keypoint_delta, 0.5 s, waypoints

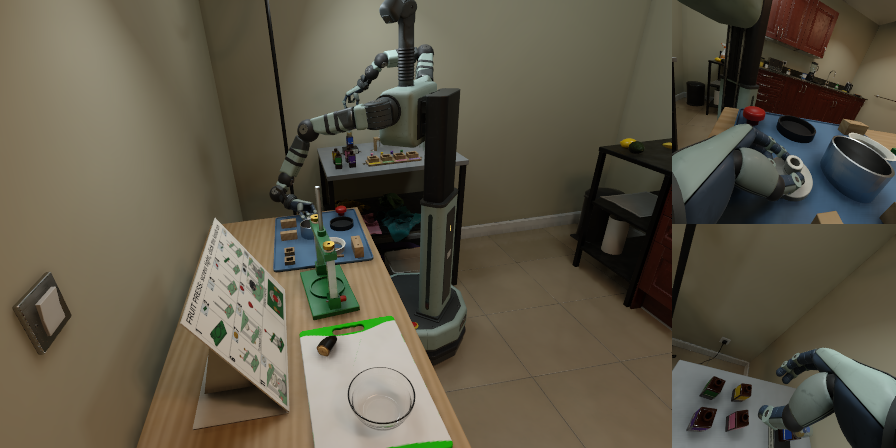R 52 376 2077, -10 99 -5, -91 -7 41, 40, tips 12 13 104, 20 66 105, 6 66 105, -8 34 55. L -153 664 1381, 24 41 -88, -97 0 -26, 9, tips 13 -24 104, 13 -55 105, 5 -37 57, -8 -34 52. Base. Camera 1529, -3 45 89, 100 7 0

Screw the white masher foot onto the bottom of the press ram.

R499500499497499502505500499t500500500i500500500m500501500r500500500 L500487499508501503491501499t500494498i501506498m500500497r500499498 B500500500
